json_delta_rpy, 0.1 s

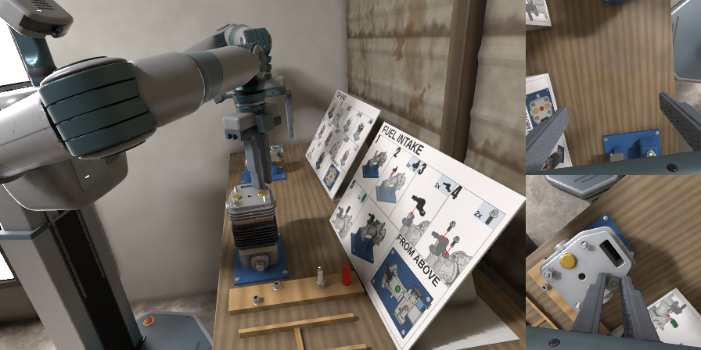R 570 -46 192, 0 1 -100, 52 85 1, 21. L 547 198 223, 0 -1 -100, -97 -25 0, 126. Base. Camera 730 -701 493, -21 89 -39, 98 18 -13

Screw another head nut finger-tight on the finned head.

{"right": {"rotation": {"roll": 0.0, "pitch": 0.0, "yaw": -11.0}, "grip": 0.00}}
